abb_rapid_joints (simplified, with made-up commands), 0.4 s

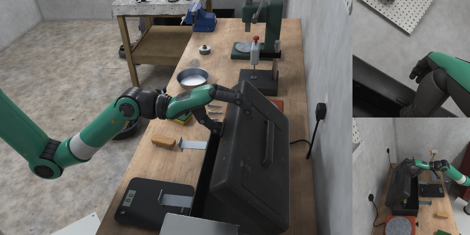R joints 35 14 116 -16 -42 12, 648 -425 304, 56 -56 -61, 43 -44 79, 76, tips 21 8 153, 30 105 155, 6 105 155. Camera 263 -901 832, 33 70 -64, 86 -50 -10
MoveAbsJ [34.6,14.4,115.8,-16.0,-42.3,12.1], v10, fine, tool0;
g_MoveTo 76.3;
Set_thumb [21.2,8.4,152.9];
Set_index [30.3,105.5,154.6];
Set_middle [6.1,104.7,154.6];

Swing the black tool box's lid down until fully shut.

MoveAbsJ [34.4,13.6,116.1,-16.3,-42.0,12.4], v10, fine, tool0;
g_MoveTo 75.6;
Set_thumb [21.2,10.6,153.9];
Set_index [30.3,105.9,154.7];
Set_middle [6.1,105.6,154.6];
